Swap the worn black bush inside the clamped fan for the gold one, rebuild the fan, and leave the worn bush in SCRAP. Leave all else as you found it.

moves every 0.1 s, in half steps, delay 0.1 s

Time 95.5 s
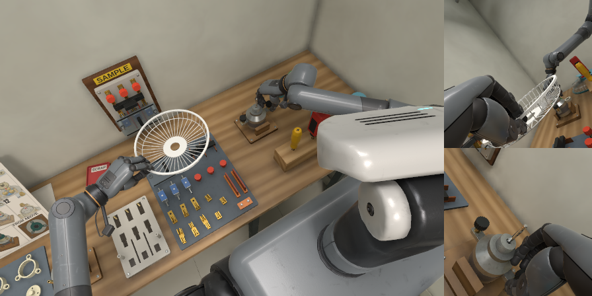C560 R522707415500600501423500563022t517527624i525563623m506568625r487541566e617653350 L430676336543573553454568443000t517458623i524446624m506449625r486457557e427658217

R493504537i500505501m500499500
R513502539m500501500
R526500526t497506498i500501500
R528502502t493510498 L502500504
R519502490t492512497i500499500
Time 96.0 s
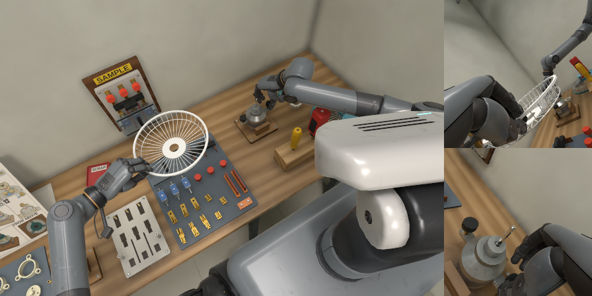C560 R523707419500600500422500563032t522519625i525568625m506567624r487541566e614653353 L429676335543573553454568443000t517458623i524446624m506449625r486457557e427658216

R509500491t494511497 L502500504
Rt496508498
R496498500t497506499
hold
Rt501505499
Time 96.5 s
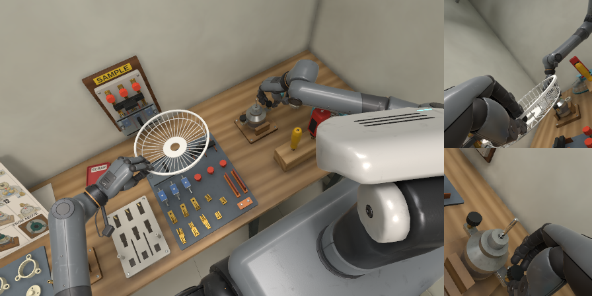C560 R525707418500600500422500563023t513527623i525567625m506567624r487541566e617653351 L430676336543573553454568443000t517458623i524446624m506449625r486457557e427658217

Rt503500500i500495500m500496500
R498502502t503499500 L498500500
Rt503499501m500496501
Rt502503500i500500499m500501500
R500496498500496500500t502508499i500499499m500500499r500500499
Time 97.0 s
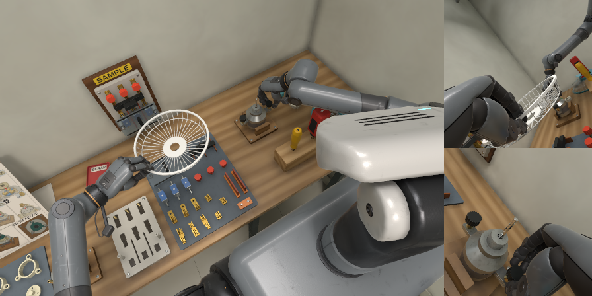C560 R524707418500600500422500563021t516525624i525562625m506563625r487541566e616653351 L430676336543573553454568443000t517458623i524446624m506449625r486457557e427658217

R500490498500488500500t502513497i500497499m500498498r500500497
R500490500500466500500i500496499m500497498
R500494502500436500500t501512497i500494499m500496499r500500497
R500494502500416500500t501514496i499493498m500495498r500500497
R500494502500410500500
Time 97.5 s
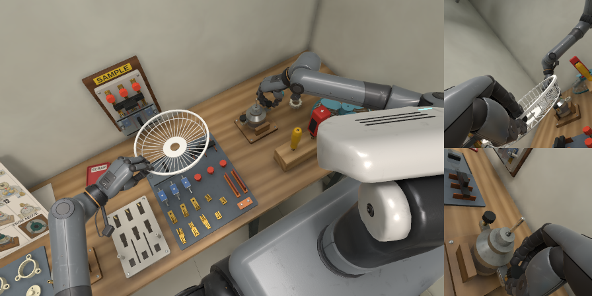C560 R525707418501600500405501532018t517528623i525563624m506562623r487541563e616647355 L430676336543573553454568443000t517458623i524446624m506449625r486457557e427658217

R498494502500420502500t500515496i499492498m500495499r500500497
R496492500500456502500
Rr500501497
R498494500500498500500
hold
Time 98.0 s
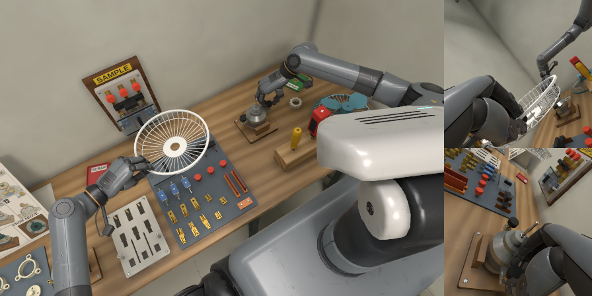C560 R525706418500600500401500488017t517528623i525562625m506562624r487541559e609645361 L430676336543573553454568443000t517458623i524446624m506449625r486457557e427658217

Rr500501498
R498496502t500509498i500495499m500497499r500501499
R500500502t500502500i500499500m500499500r500500501
R500504500t500499500i500501500m500501500
Rt500499500i500502500m500502500r500499501
R500504500500512500500t500499500i500503500m500503500 Li497532478
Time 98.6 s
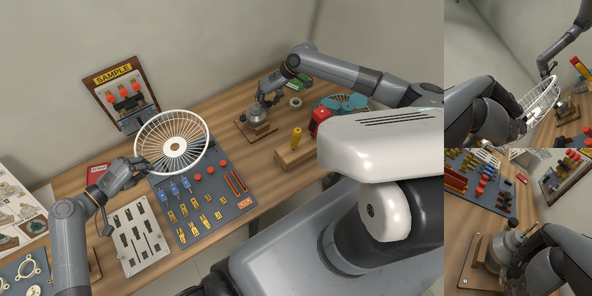C560 R524706418500600500401500488019t517526624i525563625m506562624r487542558e609646361 L430676335543573553454568443000t517458623i524446624m506449625r486457557e427658217

R502504502500544500500t500498500i500503500m500503500
R502502500500570498500t500496499i501506500m500506500r500499502
R500500498500578500500r500499505
R500498498500578502500t500499500r500499506e526520468
R498500498500578502500t500501500r500500505
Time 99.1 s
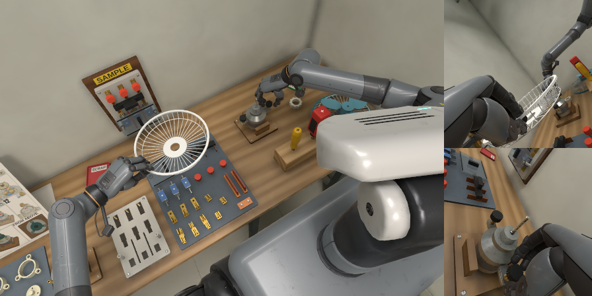C560 R525707418501600500405501532030t517522623i525569625m506568624r487540560e616645357 L430676336543573553454568443000t517458623i524446624m506449624r486457557e427658217

R498500500502566500500m500501500r500500504
R500500500502536500500t500501500
hold
hold
hold
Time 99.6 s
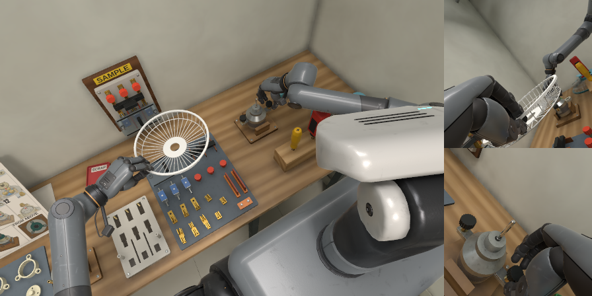C560 R524707418500600500429500571030t517523623i526570625m506570624r487540566e617652351 L429676336543573553454568443000t517458623i524446624m506449624r486457557e427658217

hold
Rt500501500i500498500m500499500
R500502500t500504500i500495500m500496500
Rt500504500
R500498502t500504500i499495500m500496500
Rt500499500i500495500m500496500
R500498500500498500500m500496500
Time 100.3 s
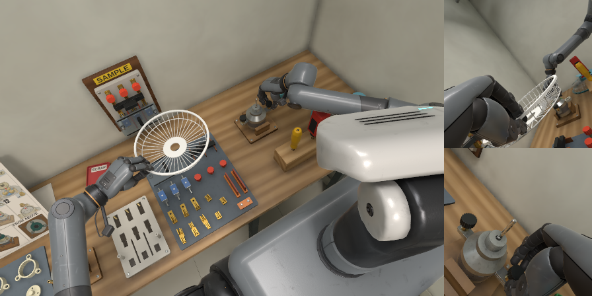C560 R525707418500600500429500570023t517526624i525565625m506566624r487540566e617652351 L430676336543573553454568443000t517458623i524446624m506449624r486457557e427658217

R500494500500492500500t500502500i500499500m500501500
R500490498500482500500t500507499i500498499m500500499r500500499
R502492498500460500500t500508498i500497498m500499499r500500497
R502498500500438498500i500497499
R502500502500430500500t500507499i500496499r500500497
